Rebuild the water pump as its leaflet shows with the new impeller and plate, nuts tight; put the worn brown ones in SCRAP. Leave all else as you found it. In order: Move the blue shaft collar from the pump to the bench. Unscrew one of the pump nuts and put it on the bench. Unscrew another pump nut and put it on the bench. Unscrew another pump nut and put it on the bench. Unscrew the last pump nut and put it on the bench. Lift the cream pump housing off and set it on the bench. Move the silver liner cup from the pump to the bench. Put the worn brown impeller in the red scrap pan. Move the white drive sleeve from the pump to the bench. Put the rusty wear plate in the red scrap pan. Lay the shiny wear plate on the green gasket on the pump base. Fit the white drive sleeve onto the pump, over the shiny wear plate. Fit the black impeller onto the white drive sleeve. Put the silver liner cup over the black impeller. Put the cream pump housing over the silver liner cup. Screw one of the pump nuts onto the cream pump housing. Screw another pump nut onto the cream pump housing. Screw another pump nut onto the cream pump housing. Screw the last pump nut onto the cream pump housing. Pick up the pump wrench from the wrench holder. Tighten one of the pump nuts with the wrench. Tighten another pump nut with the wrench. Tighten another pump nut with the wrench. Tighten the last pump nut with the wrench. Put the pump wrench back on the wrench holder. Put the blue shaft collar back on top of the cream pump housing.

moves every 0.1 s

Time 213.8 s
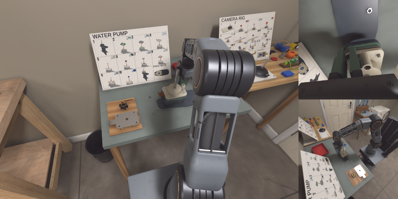C548 R544624387498600497527498404009e537546309 E486549

R499500501500496500500
R498500503500476501500
R497500505501455501500
R495500506502444502500
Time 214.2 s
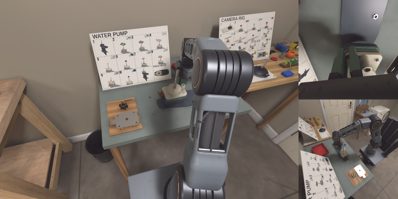C548 R543624388498600497557498418009e537547310 E486549

R494500505502444502500
R495500503501454502500
R496500502501468501510
R498500501501483501506
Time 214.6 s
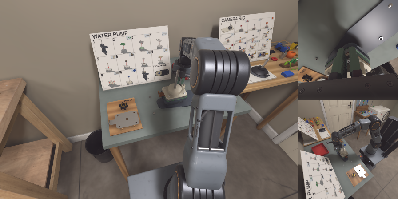C548 R541624389498600497595501470009e537547311 E486549

hold
hold
R501500499500504500500
R503500498499524499500
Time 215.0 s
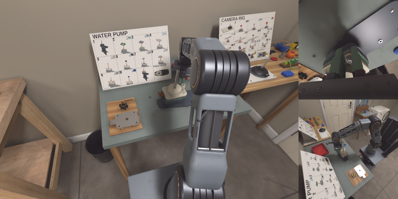C548 R541624389498600498597501474015e537547311 E486549

R505500497499545499500
R505500496499557499500
R505499495499557499500
R504500496499546499500
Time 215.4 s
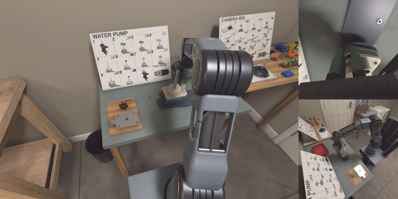C548 R543624388498600498555499416015e537547310 E486549

R502500497499532499485
R501500498499517499500
hold
hold
